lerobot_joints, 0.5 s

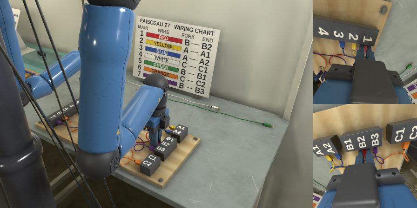R joints -8 -25 127 1 -102 99, 274 -185 895, -1 1 -100, -100 0 1, 11. L joints -5 -10 115 0 -106 94, 370 190 895, 0 -1 -100, 100 -1 0, 11. Torso joints 768. Base. Camera -378 -611 1534, 71 46 -53, 54 -84 0
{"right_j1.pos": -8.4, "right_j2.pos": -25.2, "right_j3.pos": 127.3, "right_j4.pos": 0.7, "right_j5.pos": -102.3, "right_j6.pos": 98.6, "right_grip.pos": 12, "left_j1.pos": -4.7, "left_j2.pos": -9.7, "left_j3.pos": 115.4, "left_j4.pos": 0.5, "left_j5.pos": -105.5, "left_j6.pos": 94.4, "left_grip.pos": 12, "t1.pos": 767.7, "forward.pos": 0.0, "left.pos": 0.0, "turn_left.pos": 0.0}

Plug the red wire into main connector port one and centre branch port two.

{"right_j1.pos": -6.2, "right_j2.pos": -25.4, "right_j3.pos": 127.4, "right_j4.pos": 0.3, "right_j5.pos": -102.4, "right_j6.pos": 96.3, "right_grip.pos": 0, "left_j1.pos": -3.1, "left_j2.pos": -9.8, "left_j3.pos": 115.5, "left_j4.pos": -0.1, "left_j5.pos": -105.6, "left_j6.pos": 93.2, "left_grip.pos": 0, "t1.pos": 767.7, "forward.pos": 0.0, "left.pos": 0.1, "turn_left.pos": 0.0}
